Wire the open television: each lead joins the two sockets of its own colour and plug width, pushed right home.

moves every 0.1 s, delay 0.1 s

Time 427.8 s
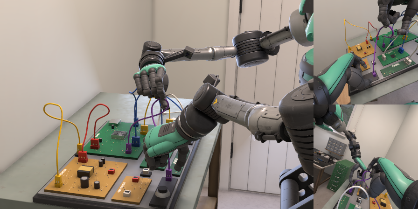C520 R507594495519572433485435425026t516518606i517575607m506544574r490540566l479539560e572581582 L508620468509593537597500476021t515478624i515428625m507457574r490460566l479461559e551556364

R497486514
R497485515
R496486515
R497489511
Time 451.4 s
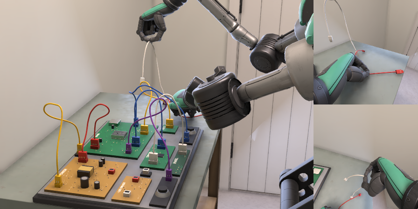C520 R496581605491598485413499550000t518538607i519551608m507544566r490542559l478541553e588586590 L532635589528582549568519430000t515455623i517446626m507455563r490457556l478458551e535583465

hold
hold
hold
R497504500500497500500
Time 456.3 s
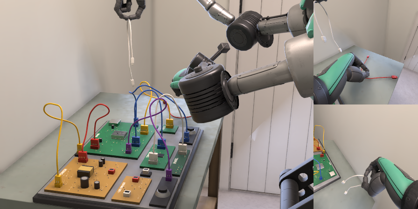C520 R480561597487598484406483471000t518538607i519551609m506544566r490542558l479541553e569568587 L533616584527583549568519430000t514457624i517446626m507455563r490457556l478458551e526576457

Lt501497499r500501503
Lt501497499m500500502
Li501504499m500500501l500500501
hold
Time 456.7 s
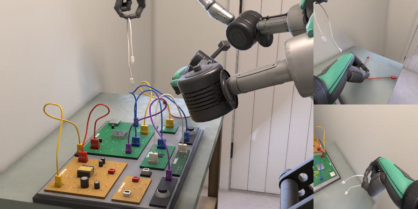C520 R480561597488598484406483471000t518538607i519551609m506544566r490542558l479541553e569568587 L533616584528583549568519430000t514457624i517446626m507456567r490458560l478460554e526576457

R500498500 L500499499t501498499i500503499m500500501r500500501
R500494500500499501500 L499496496t501506500i499496500m500500502r500500502l501500502
R501489500 L497493492t501518501i499484501m500501505r500501505l501501504
R501482499501498501500 L495489487499499500500t501524500i499478500m500500506
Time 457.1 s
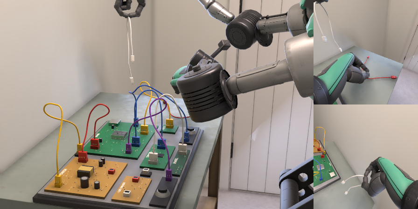C520 R480559597487598483406482470000t518538607i519551609m506544566r490542558l479541553e568566587 L532615582528583549568519430000t515463624i516442626m507456569r490459562l479460556e525576456

R500475498501497501500 L493484481t500520500i499481500m500500502r500502504l500501503
R500471494501495502500 L491479475499498500500m500500502r500500502e486488477
R501468489501495503500 L490475469498497500500r500500501l500500501
R502468482501494504500 L488470463497497500500
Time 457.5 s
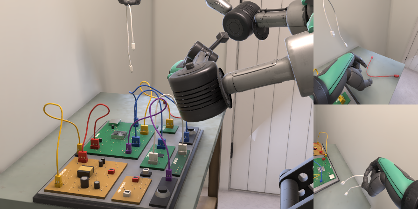C520 R480548594485598484409480464000t518538607i519551609m506544566r490542558l479541553e565559586 L528606572526584548571518432027t515482624i515423626m507457573r490460566l479461559e520571447

R503469475501493504500 L486466459497497500500i499501499
R504474467501492504500 L484464455497497500500e487478460
R504479459500492504500 L483465453497497499500t501499500i500501499e490476458
R505487452500492504500 L483468452497497499500e494478456
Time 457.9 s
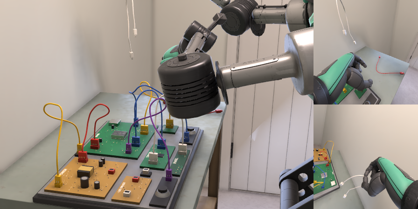C520 R481536581481597483415475454000t518538607i519551609m506544566r490542558l479541553e562557583 L521592553523586546574515435027t515483624i515425625m507457574r490460566l479461559e515563430

R505493446500492504500 L483472451497497500500e498481454
R506497441500492504500i501495497 L482478448497497500500e502484452
R506498439500492504500 L481483447497497499500e507487451
R506500438500492504500m500501499 L481487445497497499500e512489450
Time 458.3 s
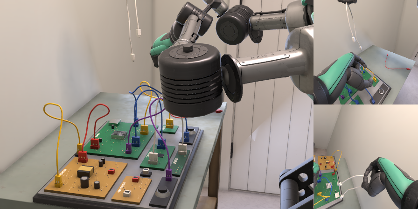C520 R483535556477596482422471444000t518538607i519551609m506544566r490542558l479541553e559564577 L514582531521587544577513438026t515482624i515425625m507457574r490460566l479461559e516556410

R506500439500492504500t500505497i501494496r500501499l500501499 L480491444497497499500e517490449
R506501439499492504500i501495497 L480496443497497499500e521492449
R506502440499492505500t500504498 L479498442497496499500e526493450
R506506441499492504500 L479500441497496499500e530494453
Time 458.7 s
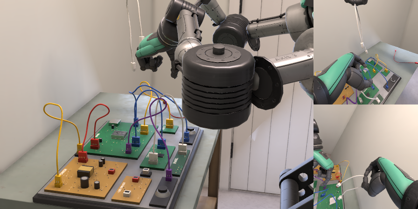C520 R486535530473594479431466436000t518538607i519551609m506545565r490543558l478542552e555570569 L505580507520589542581510442026t515482624i515425625m507457574r490460566l479461559e525553388

R506509443499492504500i501496497r500499501l500499501e497511485 L479499442497497499500
R506515444499492504500m500500501e501511493 L480500442497497499500
R506519446499492505500i501495497e502511495 L480500443497497499500
R505524448499492505500t500505497m500499500r500500499e504512497 L481505447496497499500
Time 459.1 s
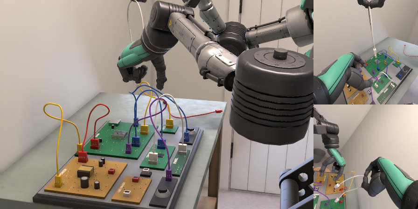C520 R488541506470592475442462428000t518538607i519551608m506545566r490542559l478541553e555574564 L496580482519590540584507446026t515482624i515425625m507457574r490460566l479461559e540550371

R505528449499492504500t500506497i501494496m500500499r499501498l500501499e504515493 L482509452497496499500
R505532450498492504500i502493496m500500498e505514496 L485516458497496500500
R505534452498492504500i501494496m500501498l500501498e505515495 L488524465497497500500
R504531458498493504500t500505497e504510497 L490531473497497499500
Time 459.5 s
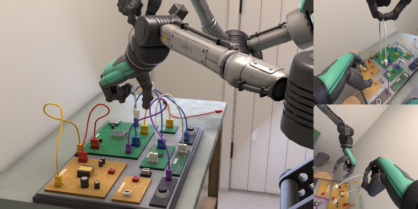C520 R491554484467590470453457423000t519538607i522550608m506545564r489543557l478542552e557580562 L490587464517591537586504450026t515482624i515425625m507457574r490460566l479461559e551549363

R503527463498494503500t499506497e503507497 L492534480497497499500
R503523470499495503500i502493496e502507495 L495536488498497499500
R503519475499495503500t501507496i502493495r500501499e501503497 L498536494498497500500
R502514481t500505497i500495496e500498502 L499532498498498500500
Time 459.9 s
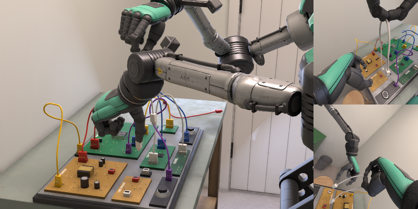C520 R492565470466588466461454420000t520538607i523550608m506545563r489543556l478542551e557583561 L487602457517592535589501454026t515482624i515425625m507457574r490460566l479461559e553550362

R501509488499498501500t498504498i496497498m500500501r501500500l501500501e499498501 L500526500499498500500
R501505494i497497498r500499501l501499501 L501519500
R501502497m500499502r500499502l501499502 L500512500499499500500
L500505500
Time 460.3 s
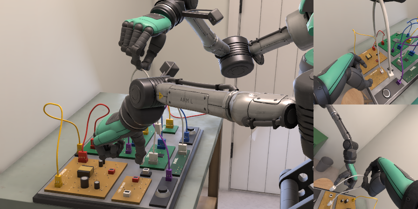C520 R492567466466587465463453420000t518538607i520551608m506545564r490542557l478541552e557582561 L487611457517593534589500455026t515482624i515425625m507457574r490460566l479461559e552552363

hold
Rm500500501
hold
hold
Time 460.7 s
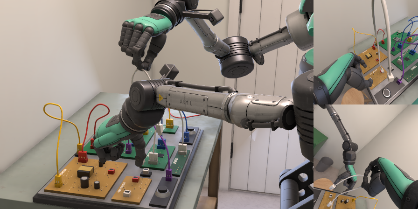C520 R492567466466587465463453420000t518538607i520551608m506544566r490542558l478541553e557582561 L487611457517593533590500455026t515482624i515425625m507457574r490460566l479461559e552552363

hold
R500499500
hold
R501499500 L500500500
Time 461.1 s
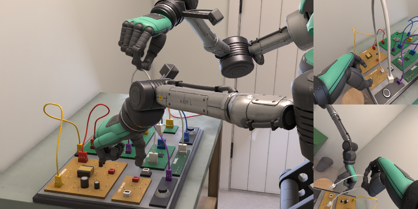C520 R492567466466587465463453420000t518538607i520551608m506544566r490542558l478541553e557582561 L487611457516593533590500455026t515482624i515425625m507457574r490460566l479461559e552552363

R501499500
hold
hold
L509506513503501499500t500499500i500501500
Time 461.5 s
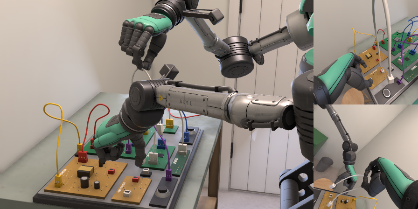C520 R492567466466587465463453420000t518538607i520551608m506544566r490542558l478541553e557582561 L487612457516593533590500455026t515482624i515425625m507457574r490460566l479461559e552552363

Rr500500501 L517512526507503499500t500496500i500504500
L517512527508503499500
L513508520508503499500t500496500i500504500
Rl500500501 L508504511505502499500t500497500i500504500
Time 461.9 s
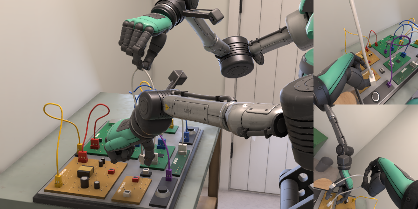C520 R492567466466587465463453420000t518538607i520551608m506544566r490542559l478541553e557582561 L494616467520588542588503452021t515479624i515428625m507457574r490460566l479461559e549555365

Rm500500501 Lt500497500
Lt500497500i500504500
Lt500497500i500504500
Rr500499500 Lt500497500
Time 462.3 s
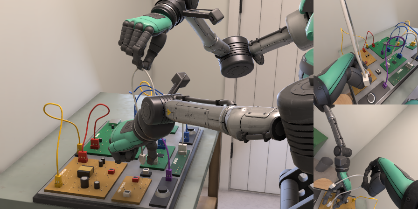C520 R492567466466587465463453420000t518538607i520551608m506544567r490542559l478541554e557582561 L494616468520588544587504452016t516475624i515433625m507457574r490460566l479461559e549555365

Lt500497500i500504500
Lt500497500i500504500
L500500501t499497500i500504500
R500502503 L501502503499497500500t499497500i500504500
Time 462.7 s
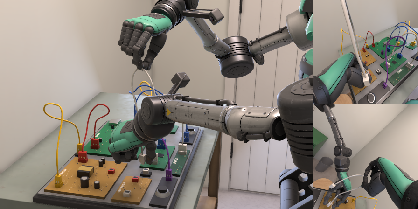C520 R492567466466587465463453420000t518538607i520551608m506544567r490541559l478541554e557582561 L494616469520588544587504452010t516472624i516437625m507457574r490460566l479461559e549555365

R501504506 L502504506497494500500t499496500i500504500
R501507510 L502506510496490500500i500504500
R501509513 L502507514495487500500t500496500i500504500
R501511515 L502508515495485501500t500496500i500504500
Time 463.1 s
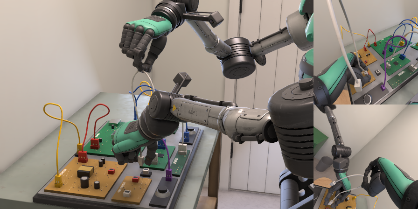C520 R493570470466587465463453420000t518538607i520551608m506544567r490541559l478541554e560584563 L495619472515590541593501464004t515468624i516442625m507457574r490460566l479461559e546558367

R502510515 L502508515495485501500t500496500i500504500
R502508511 L501506512496488501500t500496500i500505500
R501505508 L501504508497492500500t500496500i500505500
R500503504 L501502504498496500500t500496500i501505499
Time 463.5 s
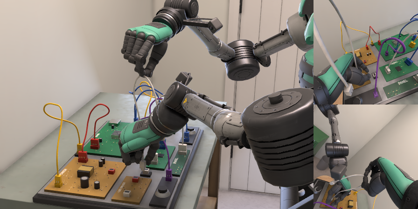C520 R493573475466587464463453420000t518538607i520551608m506544567r490541559l478541554e563586567 L495622477508592537598500480000t515463624i516447626m507457574r490460566l479461559e540564373

Lt500496500i501506499
Lt500496500
Lt500495500
Lt500494500
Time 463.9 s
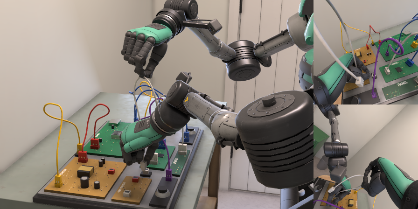C520 R493574475466587465463453420000t518538607i520551608m506544567r490541559l478541554e563586567 L495622478507593537598500481000t515461625i517449625m507457574r490460566l479461559e540564373

Lt500493500
Lt500493499
Lt501494498
Lt501488496i502511496m500500498r500500498l500500498
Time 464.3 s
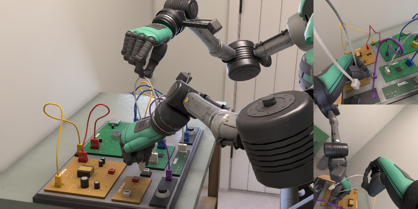C520 R493574475466587465463453420000t518538607i520551608m506544567r490541559l478541554e563586567 L495622478507593537598500481000t514458626i517447626m507457574r490460566l479461559e540564373

Lt502485495i503515495m500500497r500500497l501500497
Li503515494m500500497
Lt502485495m500500497r500500497l501499497
Lm500500497r500500497
